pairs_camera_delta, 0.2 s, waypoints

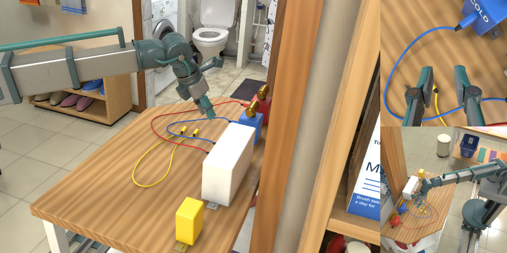R 49 -44 1028, 37 65 66, 54 44 -72, 26. Base. Camera 575, 2 -86 -51

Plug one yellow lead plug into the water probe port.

position x=-15 y=+7 z=-2 rotation rx=+0.1 ry=-11.1 rz=-6.3 | base forward=+0 left=+0 turn_left=+0.0
